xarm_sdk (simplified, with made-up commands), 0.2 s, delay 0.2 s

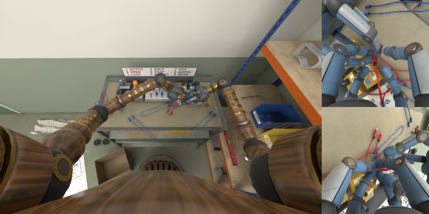R 610 -212 147, 1 71 -71, 71 50 50, 8, tips 0 -13 174, 16 -4 176, -4 15 176, -10 -1 173. L 609 -181 165, 0 -64 -77, -100 1 0, 58, tips 0 39 178, 39 0 179, 0 -39 179, -39 0 179. Base. Head 0 60. Camera 104 -4 919, 50 0 -87, 0 -100 0
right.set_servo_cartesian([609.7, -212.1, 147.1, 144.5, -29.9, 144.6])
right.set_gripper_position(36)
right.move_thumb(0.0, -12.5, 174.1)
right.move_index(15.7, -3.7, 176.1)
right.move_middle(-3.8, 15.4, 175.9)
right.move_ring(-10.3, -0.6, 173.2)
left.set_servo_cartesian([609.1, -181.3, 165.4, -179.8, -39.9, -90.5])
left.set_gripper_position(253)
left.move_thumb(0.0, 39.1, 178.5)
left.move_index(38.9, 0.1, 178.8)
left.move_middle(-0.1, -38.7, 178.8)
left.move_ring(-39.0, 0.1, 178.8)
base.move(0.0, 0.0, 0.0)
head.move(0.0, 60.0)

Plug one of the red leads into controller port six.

right.set_servo_cartesian([609.3, -211.2, 147.6, 144.5, -29.9, 144.6])
right.set_gripper_position(0)
right.move_thumb(0.0, -11.3, 173.5)
right.move_index(6.3, 0.3, 171.1)
right.move_middle(-0.4, 6.4, 171.1)
right.move_ring(-8.2, 0.3, 172.2)
left.set_servo_cartesian([609.9, -184.0, 161.5, -179.4, -40.0, -90.5])
left.move_thumb(0.0, 39.6, 178.3)
left.move_index(38.8, 0.1, 178.8)
left.move_middle(-0.1, -38.5, 178.7)
left.move_ring(-39.0, 0.0, 179.3)
base.move(0.1, 0.0, 0.0)
head.move(0.1, 60.0)
